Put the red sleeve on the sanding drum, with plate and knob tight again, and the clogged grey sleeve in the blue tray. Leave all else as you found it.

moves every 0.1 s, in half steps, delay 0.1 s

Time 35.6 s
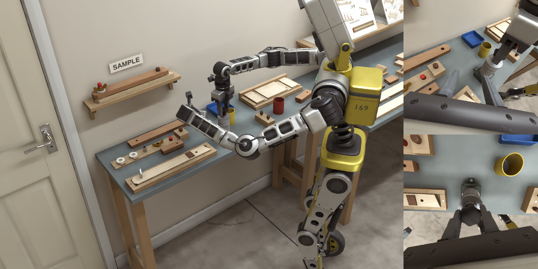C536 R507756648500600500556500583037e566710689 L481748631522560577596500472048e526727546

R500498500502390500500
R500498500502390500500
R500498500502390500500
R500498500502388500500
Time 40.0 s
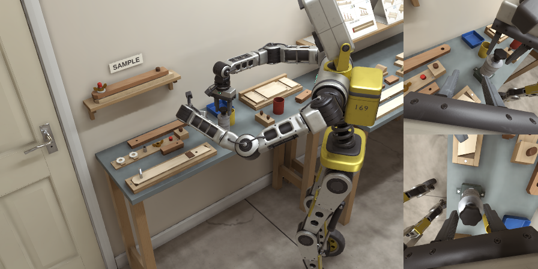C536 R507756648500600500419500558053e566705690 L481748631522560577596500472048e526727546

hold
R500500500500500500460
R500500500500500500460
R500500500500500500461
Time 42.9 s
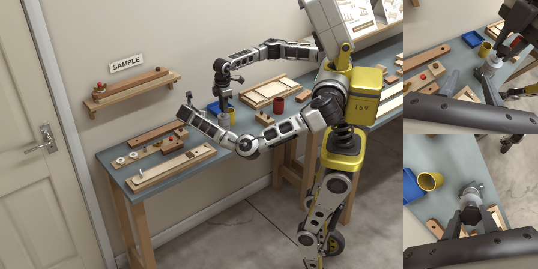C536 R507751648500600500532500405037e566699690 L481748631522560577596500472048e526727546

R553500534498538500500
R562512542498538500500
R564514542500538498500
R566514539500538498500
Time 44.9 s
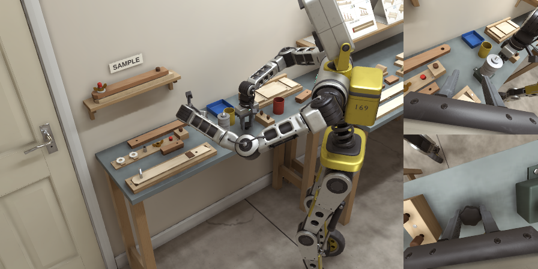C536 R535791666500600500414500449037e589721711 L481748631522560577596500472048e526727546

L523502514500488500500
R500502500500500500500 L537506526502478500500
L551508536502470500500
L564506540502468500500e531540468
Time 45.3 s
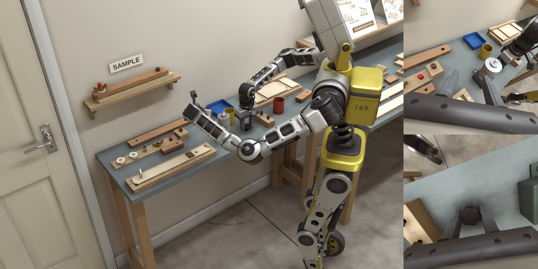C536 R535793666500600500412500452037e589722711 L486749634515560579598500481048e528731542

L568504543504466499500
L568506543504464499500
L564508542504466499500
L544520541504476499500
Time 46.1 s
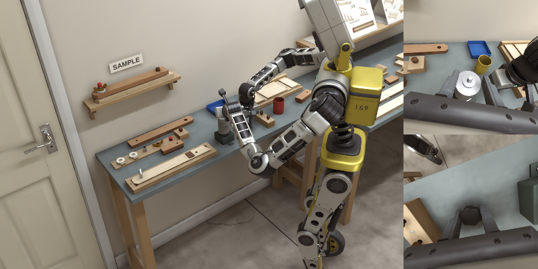C536 R535793666500600500412500452037e589722711 L507756650483557581598500520048e538745540

hold
hold
L500500498500500500460
L500500498500500500460
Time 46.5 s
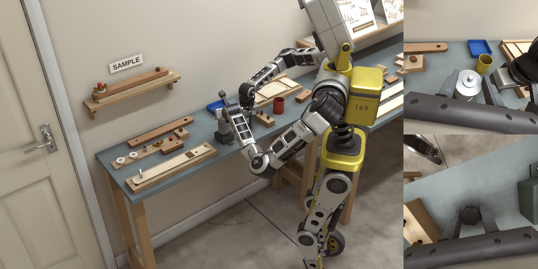C536 R535793666500600500412500452037e589722711 L507758651484557581598500520048e539745540

L500500500500500500467
hold
hold
hold
R500502500500500500520 L500488500
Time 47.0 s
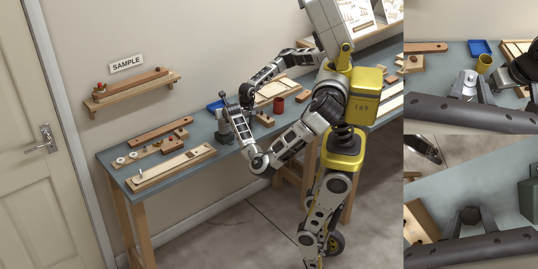C536 R535793666500600500412500452037e589722711 L507758650484557581598500520025e539745540

L500474500
L500462500
R500496500 L498458498
R500484500496504501500 L484462489500508500500
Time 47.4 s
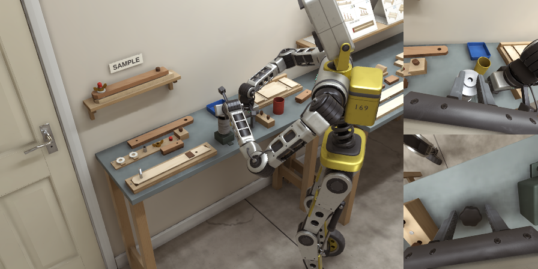C536 R535793666500600500412500452057e589722711 L507752650484557581598500520025e537744541

R500466500492510501526 L470470477500516500500
R499448496488516502500 L453484465500524500500
R497438496483522505500 L442498457500530500500
R497446496479526506500 L439504452500532500500
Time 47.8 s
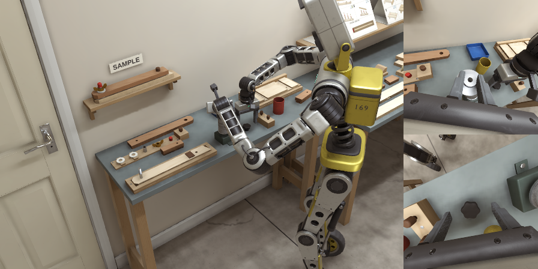C536 R535784665498600493408495460083e591720713 L499747645495557582600500506025e533738538

R497458496478528504500 L439504452500532500500
R497464494478528504500 L443504455500532500500
R495466497478528504500 L450504460500528500500
R497468496478528504500 L465504472500520500500
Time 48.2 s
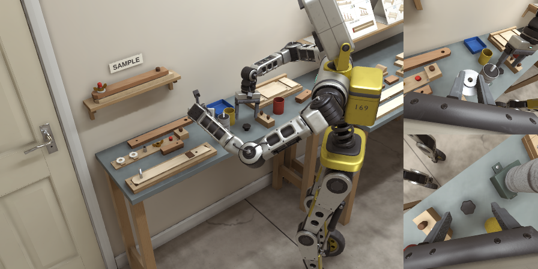C536 R534775664491597478403487482083e597718718 L486748634515557581598500482025e529732540

R497468496477528506500 L477502482500512502500
R495466497477528506500 L488502490500506502500
R495466497479528506500
R495466497478526504500
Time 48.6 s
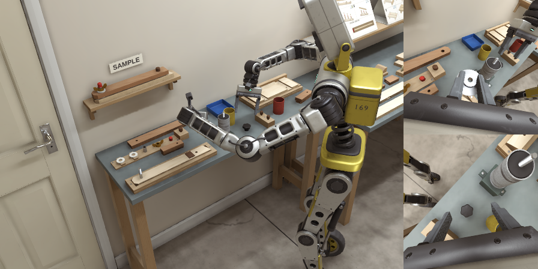C536 R533767664481592465402482506083e604717721 L481748631522556580596500473025e526728544

R495466497478526504500
R493468497479528506500 L500500500
R489474496477528506500
R482482491476528504500
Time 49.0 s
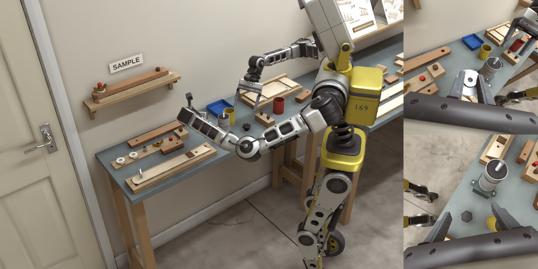C536 R532760663469584456406481530083e611717724 L481748631522557580596500474025e526728544

R475490484478528504500
R470498481479528506500
R466504480479528506500
R464506478479528506500
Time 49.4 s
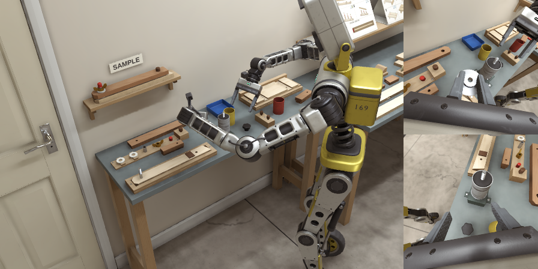C536 R526759660456574450416485552083e613719724 L481748631522557580596500474025e526728544

R464508478479528506500
R464508480477528506500
R464508480477528506500
R460510479479528506500
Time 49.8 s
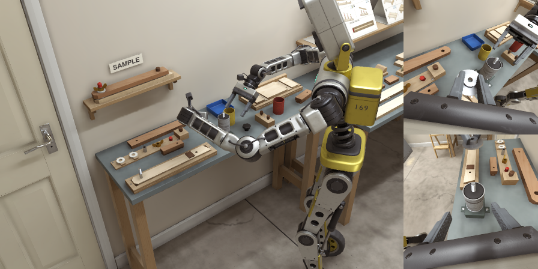C536 R518760655442564449430493571083e612725721 L481748631522557580596500474025e526728544

R455514475480526503500
R454526469488516502500
R456534469496506501500
R463528476
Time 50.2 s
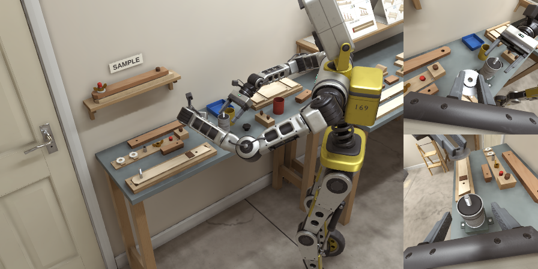C536 R508765649433556452442500581083e607733715 L481748631522557580596500474025e526728544

R477518484500502502500
R488508492
R497502496500500500500
hold
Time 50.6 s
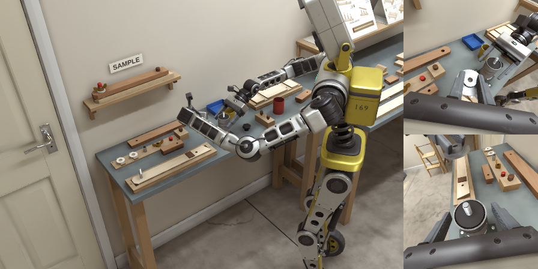C536 R504768646432556452442500582083e602737710 L481748631522557580596500474025e526728544

hold
R500502502500500500467
hold
hold
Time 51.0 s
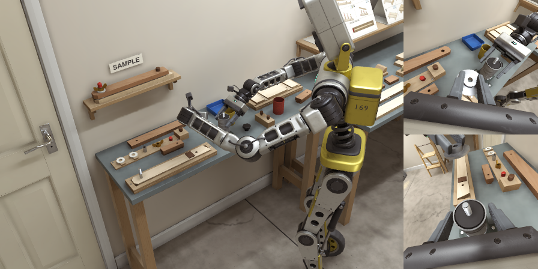C536 R504768646432556452442500582057e602736710 L481748631522557580596500474025e526728544

R500500500
hold
R500500500500500500495
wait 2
R500482500
R500462500
R500434500
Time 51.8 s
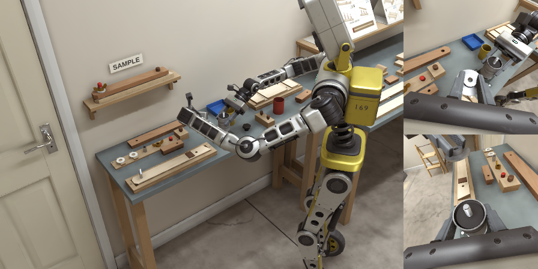C536 R504766646432556452442500582054e602736711 L481748631522557580596500474025e526728544

R500412500e485462517
R500398500e479454518
R499400506500502500500
R497430541500510500500
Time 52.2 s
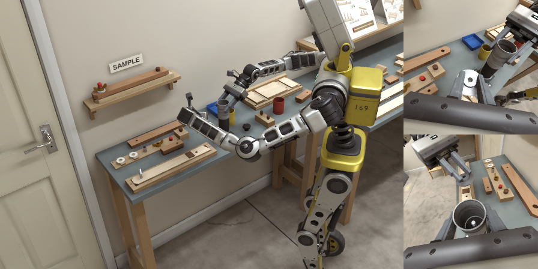C536 R504746646432556452442500582054e599729714 L481748631522557580596500474025e526728544

R496468580500520500500
R493500603500524500500
R493518611500526500500
R493522613500528500500
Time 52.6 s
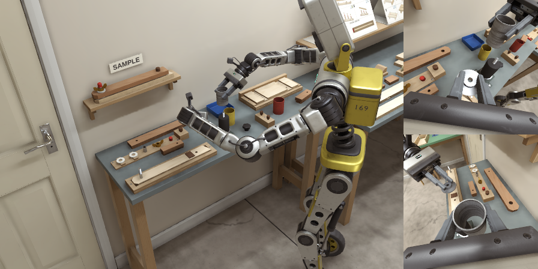C536 R503741664426556463455500589054e604724719 L481748631522557580596500474025e526728544

R493522613500528500500
R493522613500528500500
R495524612500528500500e533490513
R495528611500528502500
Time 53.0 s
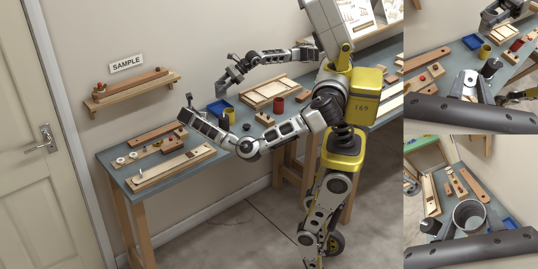C536 R501746689420556479475500597054e613723722 L481748631522557580596500474025e526728544

R496536604500526500500
R497560586500522500500
R497582563502516500500
R498598533500508500500
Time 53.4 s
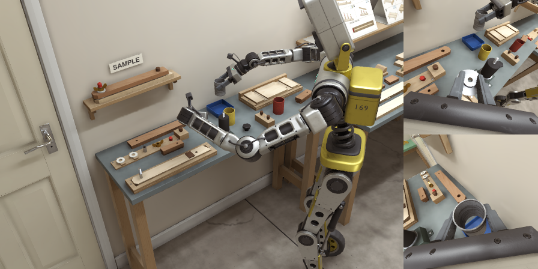C536 R501757710417556494493500600054e618724723 L481748631522557580596500474025e526728544

R500598510
R500584500
R500564498
R502546500502500500500
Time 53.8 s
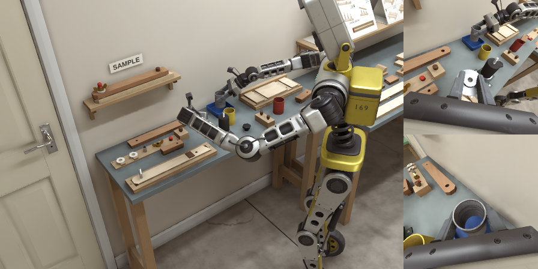C536 R500776713417556496495500600054e617731720 L481748631522557580596500474025e526728544

R502530500
R500514500e496500501
R500504500
hold
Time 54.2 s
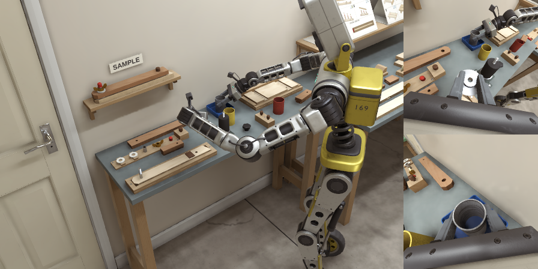C536 R501781713417556496495500600054e616733718 L481748631522557580596500474025e526728544

hold
R500502500e501510494
Re505528483
Re508538476
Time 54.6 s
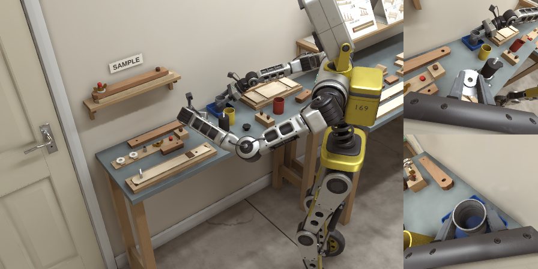C536 R501781713417556496495500600054e616734718 L481748631522557580596500474025e526728544

Re507542472
Re504544467
Re502544463
Re499544460
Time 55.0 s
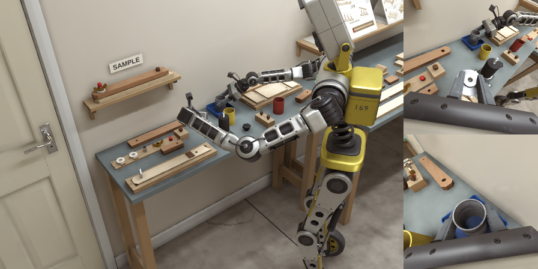C536 R501781713417556496495500600054e618742712 L481748631522557580596500474025e526728544

Re496544456
Re494542452
Re489540447
Re484536444
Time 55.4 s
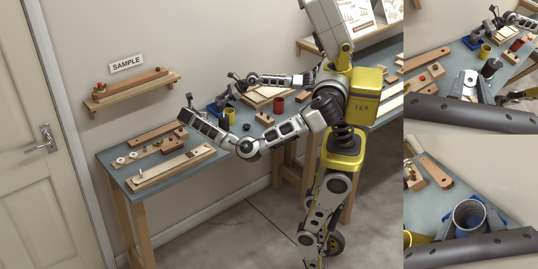C536 R501781713417556496495500600054e617752703 L481748631522557580596500474025e526728544

Re482534442
Re478530441
Re473524440
Re469518438
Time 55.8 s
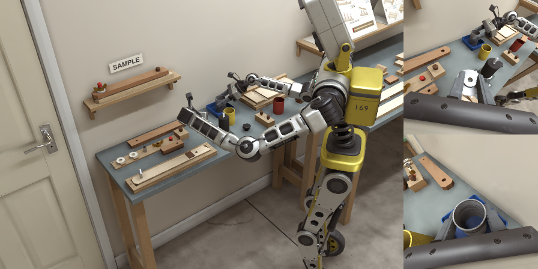C536 R501781713417556496495500600054e613759690 L481748631522557580596500474025e526728544

Re470514444
hold
hold
R498504500
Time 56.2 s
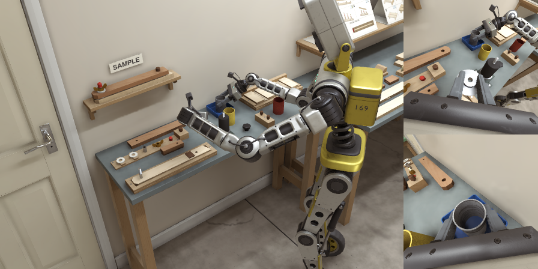C536 R501781713417556496495500600054e608762680 L481748631522557580596500474025e526728544

hold
hold
R498504498500500500524
hold
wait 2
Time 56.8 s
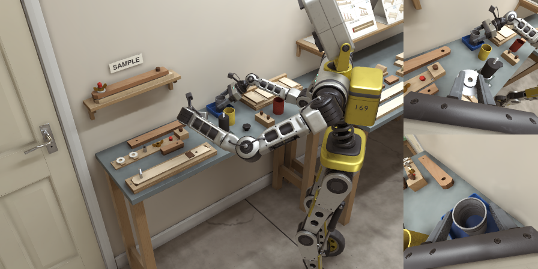C536 R501782713417556496495500600078e608762680 L481748631522557580596500474025e526728544

hold
hold
R500492502
R506480501
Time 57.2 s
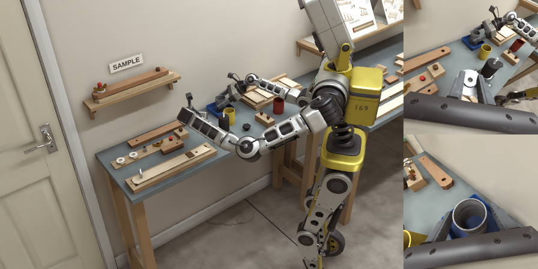C536 R501782713417556496495500600078e608762680 L481748631522557580596500474025e526728544

R513460502e502500500
R521438502
R537430502
R564442505500496498500
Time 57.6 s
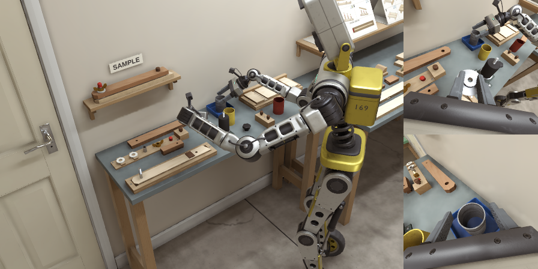C536 R503773713417556496495500600078e609762680 L481748631522557580596500474025e526728544

R585462510499490496500e552508521
R595486512501488496500e566508517
R601502511501488496500e577508511
R603506507500488498500e582504506
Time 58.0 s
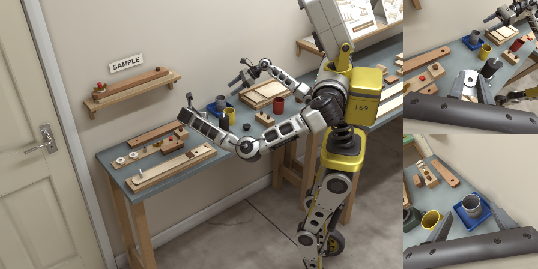C536 R520764715419558492490499599078e620764684 L481748631522557580596500474025e526728544

R604506500500488498506e583502500
R605506494499488496500e582500492
R603506488499488496500e580498484
R602506482502488498500e581496476
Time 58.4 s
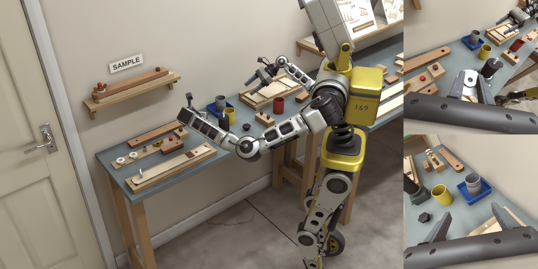C536 R543765714421559485481500598084e638764684 L481748631522557580596500474025e526728544

R603506476502490498500e582494468
R603506474499490496500e578490460
R599506475499490496500e572486457
R593506476500492498500e567484456
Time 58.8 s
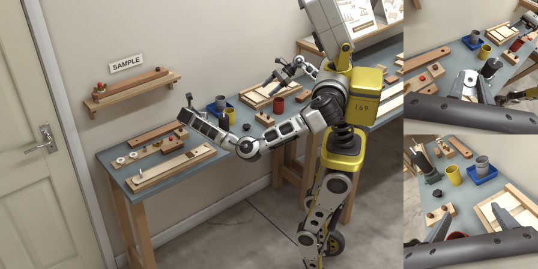C536 R566766709424561479474499596084e656763677 L481748631522557580596500474025e526728544

R581506478500492498500e556486460
R558504484
R535502492500496500500
R515502495
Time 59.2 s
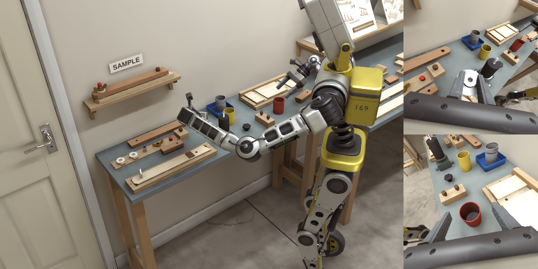C536 R583767705426562476469499595084e668760668 L481748631522557580596500474025e526728544

R504502499
hold
hold
R494510499
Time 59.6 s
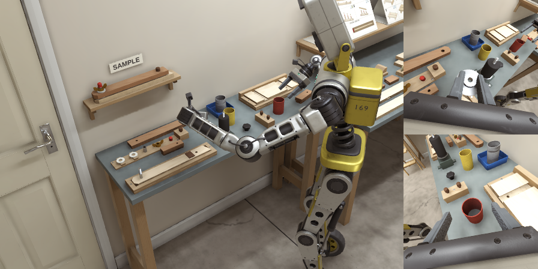C536 R585767704426562475468499595084e669759667 L481748631522557580596500474025e526728544

R487522496
R476538492
R470550489
R470548489
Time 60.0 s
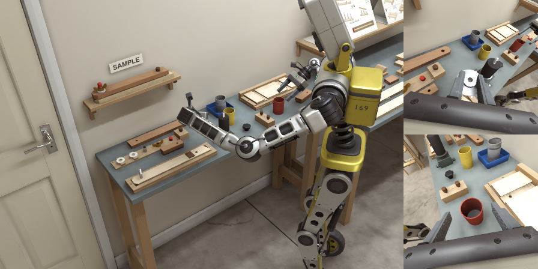C536 R582772703426562475467499595084e668760665 L481748631522557580596500474025e526728544

R474540492
R481530495
R487520496
R493510497
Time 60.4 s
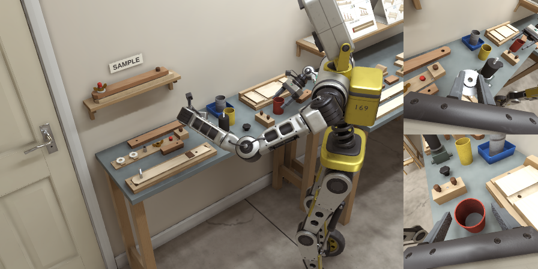C536 R576781701426562475467500595084e665762663 L481748631522557580596500474025e526728544

R498504498
hold
hold
R500498500500500500468
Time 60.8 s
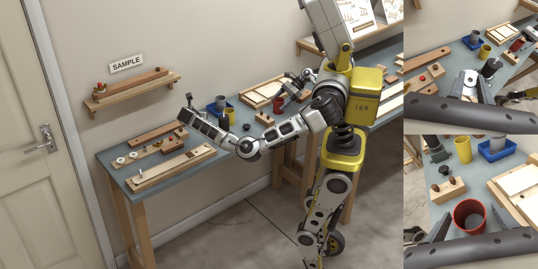C536 R575783701426562475468500595084e664763663 L481748631522557580596500474025e526728544

hold
hold
hold
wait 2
R500484500
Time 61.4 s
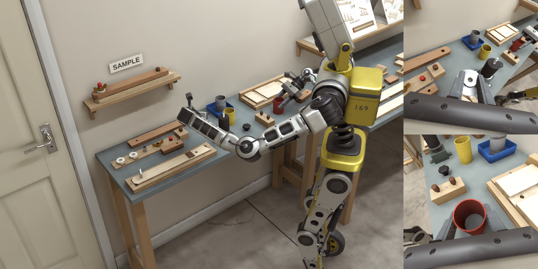C536 R575782701426562475468500595053e664763663 L481748631522557580596500474025e526728544

R500464500
R500438502e496498521
R498416500e490498534
R493402497e487496551
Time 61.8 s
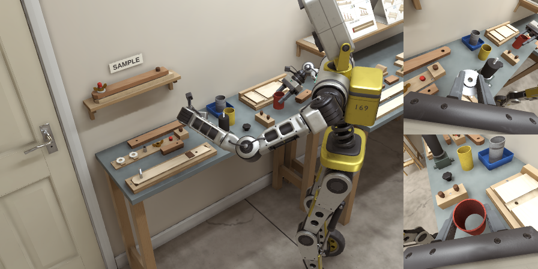C536 R575772701426562475468499595053e664762666 L481748631522557580596500474025e526728544

R483400493e475494565
R459410485498496500500e456496575
R435428477498494500500e436494578
R416452472500492500500e427494570
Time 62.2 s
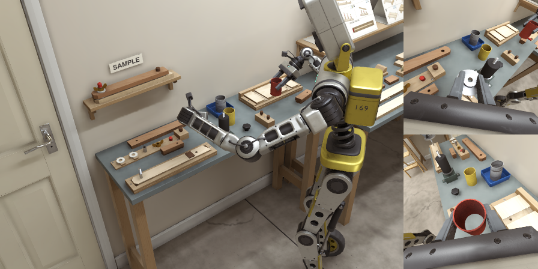C536 R569752699427562473466500594053e658761679 L481748631522557580596500474025e526728544

R405470468500492500500e419494557
R401482466500492500500e414494543
R400486464500492502500e412494531
R402488460500492502500e410494518
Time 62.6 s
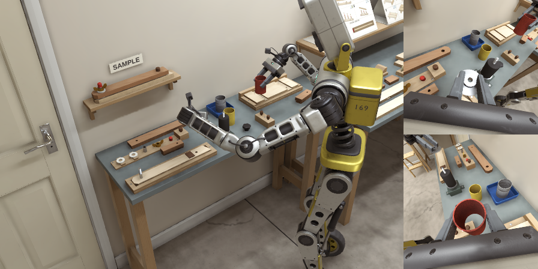C536 R548745692429563469460500592053e641760693 L481748631522557580596500474025e526728544

R405488454500492502500
R409486443498490502500
R415486433498490500500
R424486424500490500500e415492476
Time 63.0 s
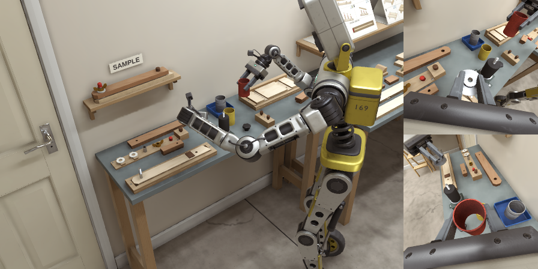C536 R528742681431563464454500589053e621757696 L481748631522557580596500474025e526728544

R431486417500490502500e421492467
R438486409500490502500e429492464
R445486406500490500500e432490461
R449486405498490500500e438488458
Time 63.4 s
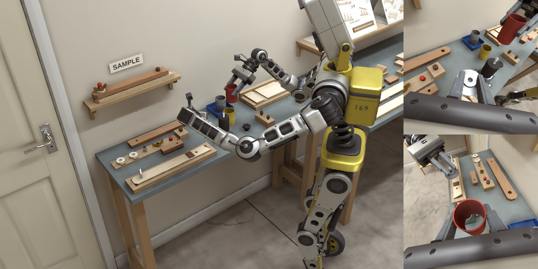C536 R513739663434563459447500585053e603755690 L481748631522557580596500474025e526728544

R452494411498490502500e448488458
R469524440500494502500e482502469
R487552472500496500500e513518481
R497552492e523520490
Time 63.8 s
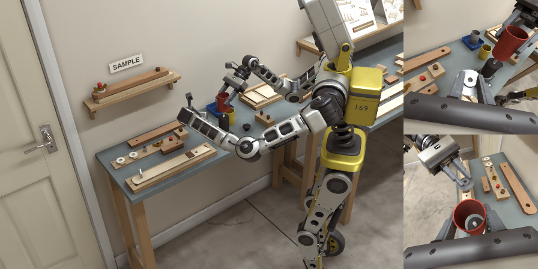C536 R504742647436563455443500582053e593753682 L481748631522557580596500474025e526728544

R500538500
R500518500
R500506500
hold
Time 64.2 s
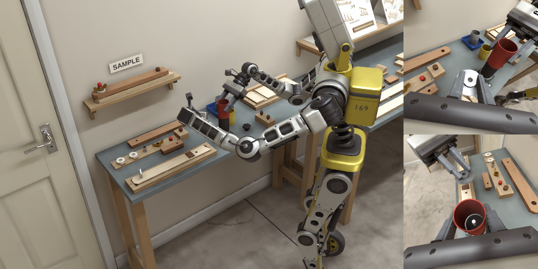C536 R504748646436562455442500581053e597756681 L481748631522557580596500474025e526728544

hold
R500500502
R500504502
R500510502
R500516500
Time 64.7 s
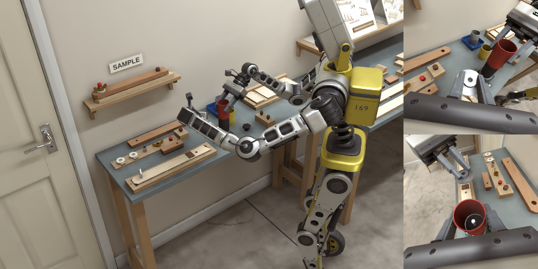C536 R504749647436562455442500581053e597757681 L481748631522557580596500474025e526728544

R500526500
R500534500
R500548500
R500558500
